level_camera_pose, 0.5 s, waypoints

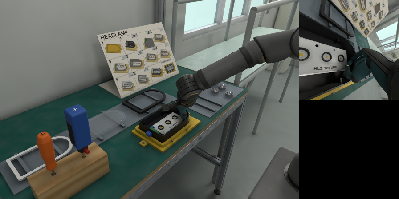R 131 485 684, 17 98 1, -6 0 100, 0, tips 14 32 90, 15 49 91, 6 37 54. Base. Camera 507, 0 51 86, 100 -1 0
R533621421517598501494500600000t500500500i500500500m500500500 B500500500

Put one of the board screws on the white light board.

R532621421518598501493500600000t501502499i500497499m500499501
